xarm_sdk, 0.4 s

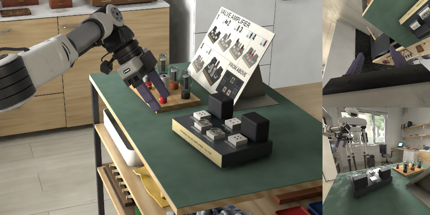R 675 -123 267, 50 -28 -82, 51 86 1, 70. Base. Camera 385 -1276 773, 23 89 -41, 97 -25 0
arm.set_servo_cartesian([674.8, -123.5, 267.0, 179.3, 35.1, 149.2])
arm.set_gripper_position(541)
base.move(0.0, 0.0, 0.0)

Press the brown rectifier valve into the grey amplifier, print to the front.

arm.set_servo_cartesian([675.0, -122.7, 266.9, 179.4, 35.1, 149.2])
base.move(28.4, 63.0, 0.0)
